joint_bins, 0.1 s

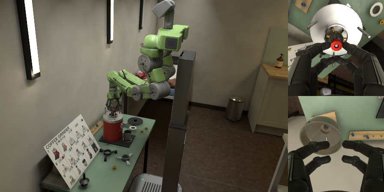R joints 12 -17 33 90 148 110 42, 473 -270 920, 26 0 -97, 0 100 0, 24, tips 18 -20 130, 18 20 131, -18 20 131, -18 -20 131. L joints -33 -32 86 45 127 135 -161, 373 20 979, -9 11 -99, -80 -60 0, 23, tips 19 20 147, 18 -19 147, -18 -7 143, -18 7 143. Torso joints 845. Base. Camera -216 1537 1811, 21 -89 -40, -96 -26 7

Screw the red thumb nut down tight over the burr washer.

128 128 128 128 128 128 128 48 128 128 128 128 128 128 128 128 128 128 128 128 130 131 121 134 128 135 160 51 128 128 128 128 127 128 128 128 128 128 128 128 128 128 128 128
